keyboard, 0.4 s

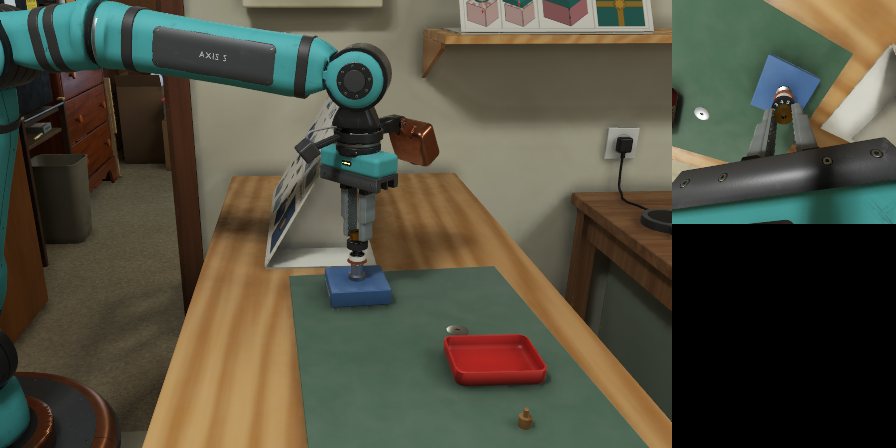R 33 335 876, 1 100 0, -71 0 71, 20. Base. Camera 450, 0 35 94, 100 0 0

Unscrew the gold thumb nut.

> a1 e9 z15
